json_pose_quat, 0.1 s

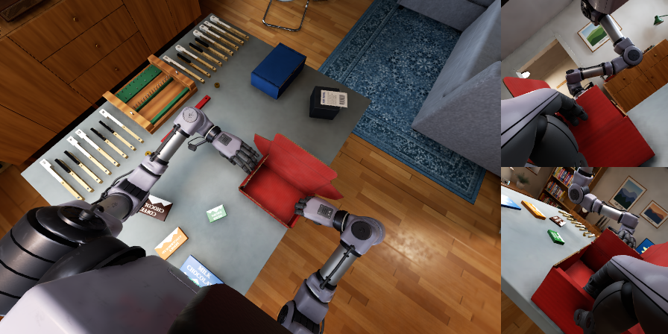R 354 -97 815, -1 28 -96, -9 96 28, 2, tips 17 41 121, 22 60 126, 5 57 126, -12 56 122, -30 55 110. L 374 179 861, -4 -60 -80, 5 80 -60, 86, tips 15 4 125, 25 -96 126, 5 -98 125, -16 -100 121, -39 -99 105. Base. Camera 204 28 1523, 26 17 -95, 55 -84 0
{"right": {"position": [0.354, -0.097, 0.815], "rotation": [0.000, -0.045, 0.989, 0.140], "gripper": 0.002, "thumb": [0.017, 0.041, 0.121], "index": [0.022, 0.060, 0.126], "middle": [0.005, 0.057, 0.126], "ring": [-0.012, 0.056, 0.122], "little": [-0.030, 0.055, 0.110]}, "left": {"position": [0.374, 0.179, 0.861], "rotation": [0.012, -0.033, -0.947, 0.318], "gripper": 0.086, "thumb": [0.015, 0.004, 0.125], "index": [0.025, -0.096, 0.126], "middle": [0.005, -0.098, 0.125], "ring": [-0.016, -0.100, 0.121], "little": [-0.039, -0.099, 0.105]}, "base": [0.000, 0.000, 0.000]}

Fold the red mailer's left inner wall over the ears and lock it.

{"right": {"position": [0.351, -0.095, 0.805], "rotation": [-0.004, -0.040, 0.989, 0.140], "gripper": 0.000, "thumb": [0.019, 0.068, 0.108], "index": [0.019, 0.039, 0.117], "middle": [0.005, 0.045, 0.121], "ring": [-0.011, 0.050, 0.120], "little": [-0.030, 0.050, 0.109]}, "left": {"position": [0.371, 0.157, 0.855], "rotation": [0.015, -0.032, -0.946, 0.323], "gripper": 0.076, "thumb": [0.015, -0.008, 0.126], "index": [0.025, -0.092, 0.127], "middle": [0.005, -0.096, 0.125], "ring": [-0.015, -0.094, 0.121], "little": [-0.038, -0.093, 0.108]}}
